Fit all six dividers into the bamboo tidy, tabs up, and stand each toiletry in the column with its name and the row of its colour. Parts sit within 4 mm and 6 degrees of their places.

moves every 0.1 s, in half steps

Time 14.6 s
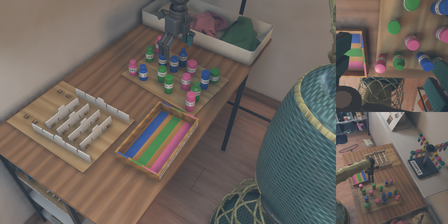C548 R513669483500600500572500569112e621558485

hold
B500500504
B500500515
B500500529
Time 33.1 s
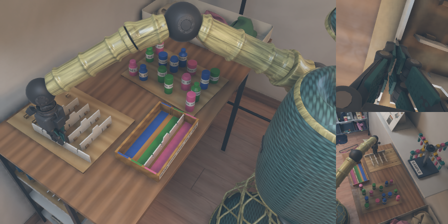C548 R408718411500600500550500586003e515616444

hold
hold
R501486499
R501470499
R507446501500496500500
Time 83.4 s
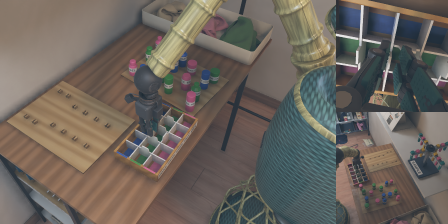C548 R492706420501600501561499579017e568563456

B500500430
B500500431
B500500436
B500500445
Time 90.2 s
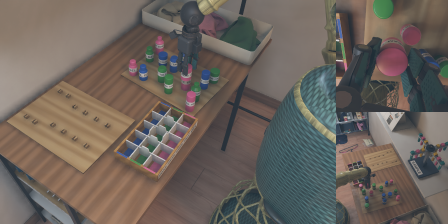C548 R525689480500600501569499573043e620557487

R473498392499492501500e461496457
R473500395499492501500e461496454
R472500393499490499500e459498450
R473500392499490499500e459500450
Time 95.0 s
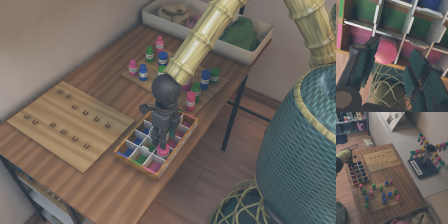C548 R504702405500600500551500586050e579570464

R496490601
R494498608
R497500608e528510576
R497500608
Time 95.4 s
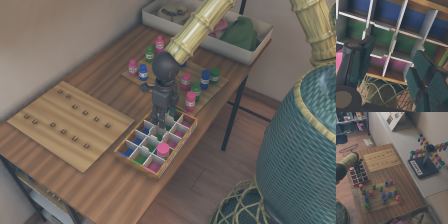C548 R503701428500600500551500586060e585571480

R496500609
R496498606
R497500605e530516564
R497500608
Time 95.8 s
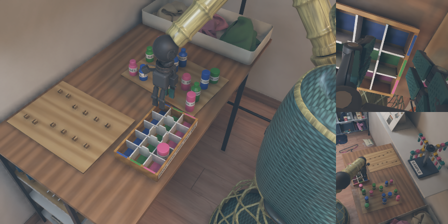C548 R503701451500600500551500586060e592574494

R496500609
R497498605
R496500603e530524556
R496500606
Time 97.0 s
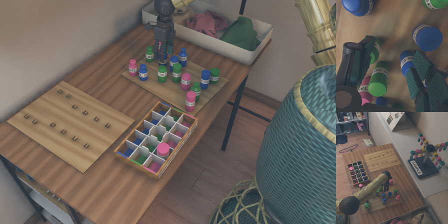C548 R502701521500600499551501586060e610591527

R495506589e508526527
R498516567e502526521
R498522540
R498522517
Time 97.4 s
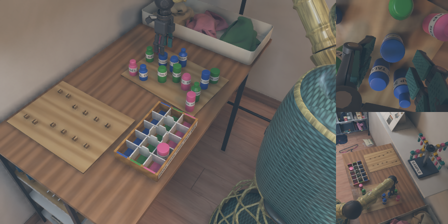C548 R501704536500600499551500586060e611597532

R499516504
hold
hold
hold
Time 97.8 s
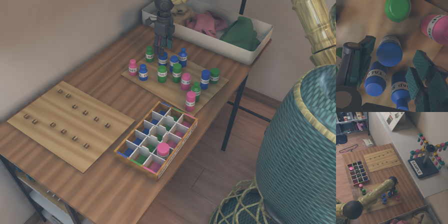C548 R501706537500600500551500586060e610597532

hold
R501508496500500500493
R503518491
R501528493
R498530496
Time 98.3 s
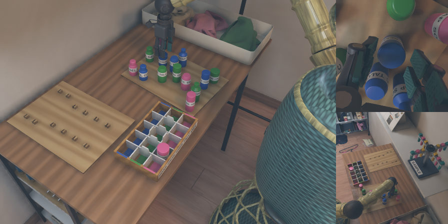C548 R502710536500600500551500586053e609598532

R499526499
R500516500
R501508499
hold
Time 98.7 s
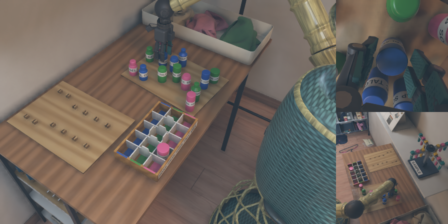C548 R502714536500600500551500586053e608600532

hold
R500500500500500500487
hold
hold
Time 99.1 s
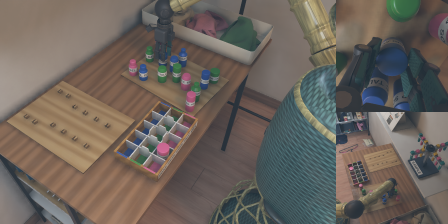C548 R502714536500600500551500586043e608600532

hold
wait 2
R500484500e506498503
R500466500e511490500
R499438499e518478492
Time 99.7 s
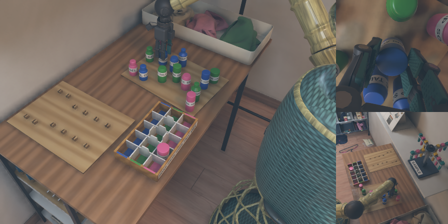C548 R502711536500600500551500586043e609599532

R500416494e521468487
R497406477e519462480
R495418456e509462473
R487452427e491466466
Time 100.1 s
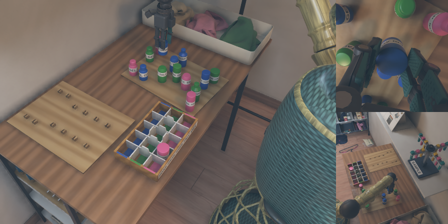C548 R501693531500600500551500586043e613591528

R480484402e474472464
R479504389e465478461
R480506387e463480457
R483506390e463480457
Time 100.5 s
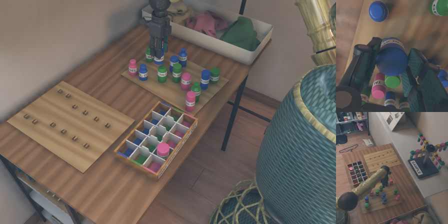C548 R496691509500600500551500586043e606585519

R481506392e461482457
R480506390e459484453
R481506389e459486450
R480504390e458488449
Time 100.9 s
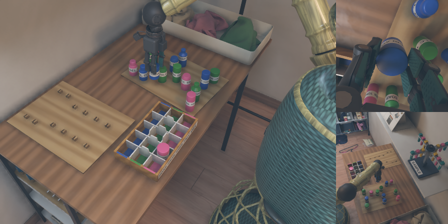C548 R492693485500600500551500586043e597582509

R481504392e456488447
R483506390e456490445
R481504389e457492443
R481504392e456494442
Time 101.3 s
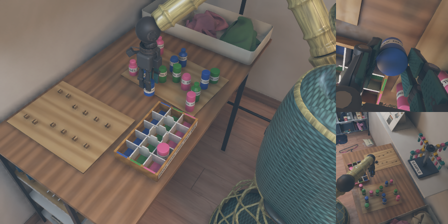C548 R488694461500600500551500586043e588579496

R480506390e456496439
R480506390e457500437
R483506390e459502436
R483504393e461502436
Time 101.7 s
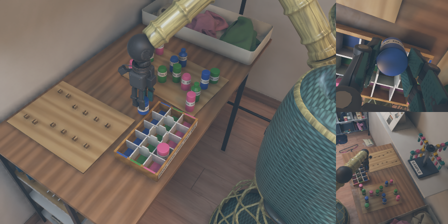C548 R483696437500600500551500586043e578578482

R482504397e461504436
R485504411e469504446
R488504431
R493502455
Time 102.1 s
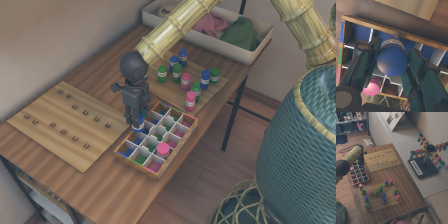C548 R480697418500600500551500586043e571579470

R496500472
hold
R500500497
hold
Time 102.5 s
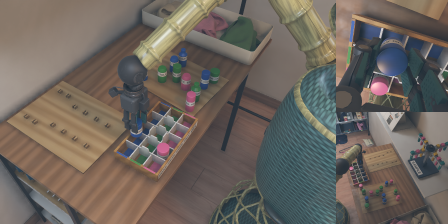C548 R479697414500600500551500586043e570579467

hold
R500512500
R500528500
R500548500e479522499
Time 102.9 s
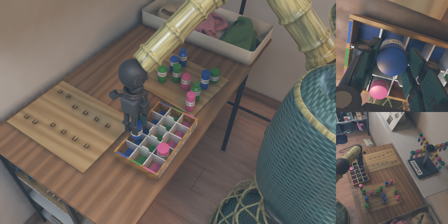C548 R479701414500600500551500586043e568580467

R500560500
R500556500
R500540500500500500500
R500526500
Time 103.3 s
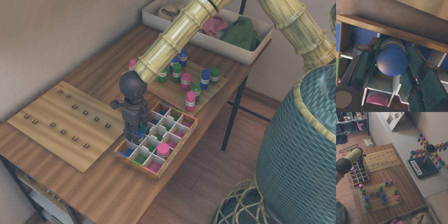C548 R479712414500600500551500586043e564585466

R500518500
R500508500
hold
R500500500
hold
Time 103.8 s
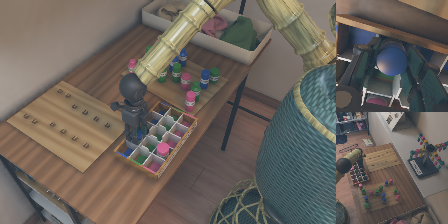C548 R479714414500600500551500586043e563586465

R500500500501500499506
hold
R500500500500500500500
hold
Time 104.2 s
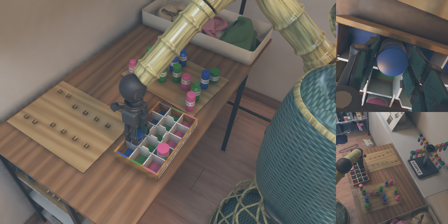C548 R479714414501600500551500586049e562586465

R500498500
R500486500
R501470501e512488511
R513448512500496500500e528478523
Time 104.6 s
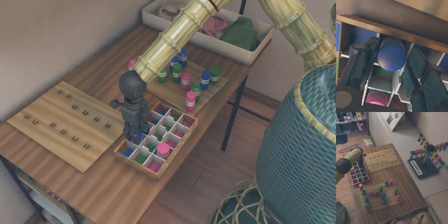C548 R479709415500600500551500586049e564585466

R528438529500494500511e543468536
R545454554500490500500
R561480572500484500500
R569496582500482500500e560482573
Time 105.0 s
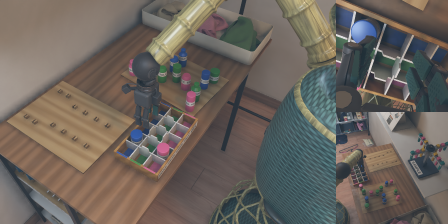C548 R490701427500600500542500591060e575578476

R569496584500484500500e563486579
R570494583500484497500e564488575
R570496580500482497500e566490570
R569498582501482499500e571494570
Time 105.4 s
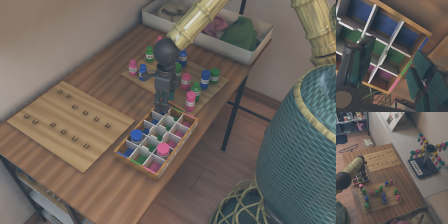C548 R506701445500600500530500595060e590575493

R567496583501484499500e573496569
R569496582500484500500e577498567
R569496582500482500500e581502566
R569496582501482499500e582506564
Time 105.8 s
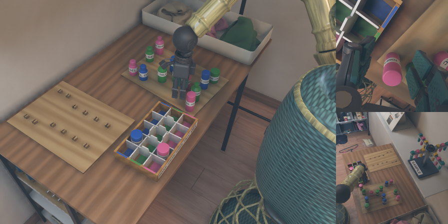C548 R521700463499600499517501598060e608575508

R569496584501484499500e587510563
R570496583501484499500e589514560
R570496583501482499500e592518557
R569494582501482499500e595520554
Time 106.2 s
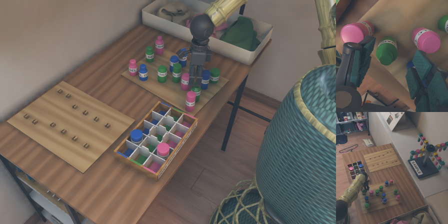C548 R537699481499600500504501600060e628578522

R567496583501484499500e596524550
R570496583501484499500e602528547
R570496583501484499500e603532542
R567498580501484499500e599534538
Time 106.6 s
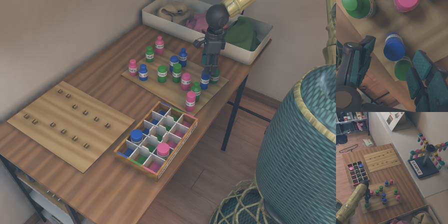C548 R552698498499600499492501600060e651584532

R561504575501484499500e590536533
R545520557501488499500e559532525
R528538535501494499500e523526519
R512536517
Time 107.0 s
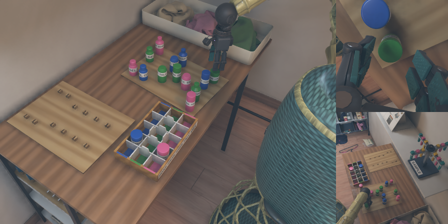C548 R561704509500600499484501599060e665592538

R502524507
R499510501
hold
R499500499
hold
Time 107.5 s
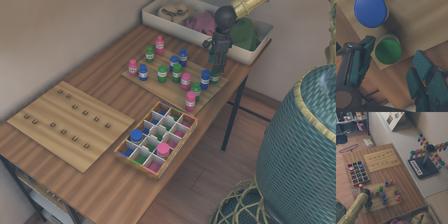C548 R561706509500600500485500599060e664593539

R500498500500498500500
R500500500
R501506496500500500493
R500516489
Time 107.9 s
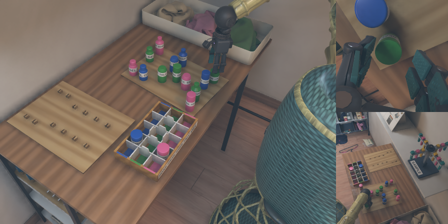C548 R561706509500600500484500599054e664593539

R500522489
R500522494
R501516499
R501508499
